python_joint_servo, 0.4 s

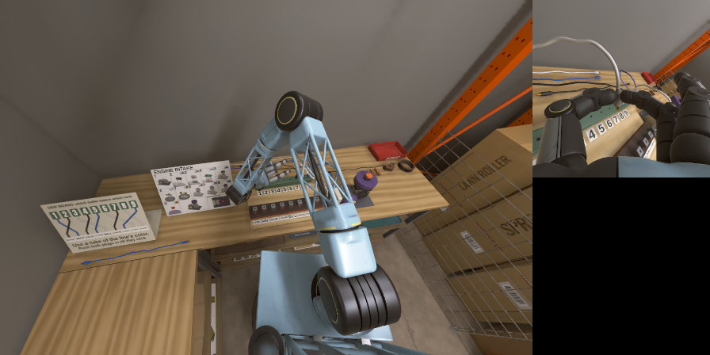R joints -13 65 34 117 65 -107 40, 668 205 234, 78 -59 -18, -41 -72 56, 5, tips 0 -20 159, 30 95 176, 0 8 162, -30 95 176. Torso joints 661. Base. Head 3 53. Camera 14 208 1004, 60 3 -80, 5 -100 0
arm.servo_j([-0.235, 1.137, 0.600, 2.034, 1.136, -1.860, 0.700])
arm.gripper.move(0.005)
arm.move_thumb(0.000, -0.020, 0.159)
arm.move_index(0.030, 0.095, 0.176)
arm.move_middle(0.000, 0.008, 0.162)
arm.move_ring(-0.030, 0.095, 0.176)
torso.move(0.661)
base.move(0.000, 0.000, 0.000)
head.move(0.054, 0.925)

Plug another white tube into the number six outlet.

arm.servo_j([-0.213, 1.303, 0.553, 1.981, 1.037, -1.893, 1.292])
arm.gripper.move(0.000)
arm.move_thumb(0.000, -0.001, 0.147)
arm.move_index(0.030, 0.094, 0.176)
arm.move_middle(0.000, -0.020, 0.141)
arm.move_ring(-0.030, 0.094, 0.176)
